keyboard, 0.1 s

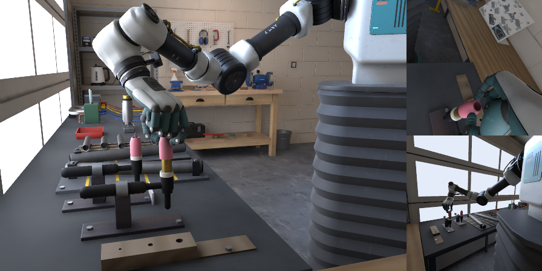R -75 153 632, 0 100 0, 86 0 -51, 12, tips 17 28 107, 18 64 109, 6 45 62, -10 43 56, -22 41 51. Base. Camera 320, 0 20 98, 100 0 0

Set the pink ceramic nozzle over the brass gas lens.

> f2 x12
